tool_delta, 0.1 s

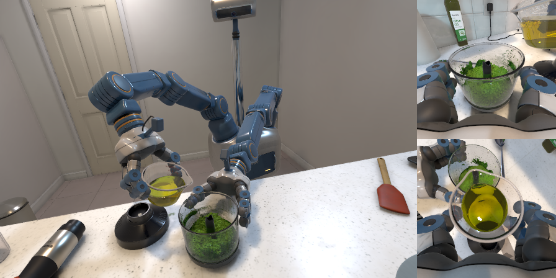R -129 228 366, 43 81 -41, -56 -12 -82, 71, tips 0 -48 116, 16 50 117, -16 40 117. L -13 306 358, -41 11 -90, -91 0 42, 104, tips 0 64 118, 15 -63 119, -15 -63 119. Camera 376, -4 38 93, 99 10 0

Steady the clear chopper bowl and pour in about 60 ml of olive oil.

R500500499500500500485t500513499i500486499m500492499 L500500500500500500499t500499500i500502501m500501500
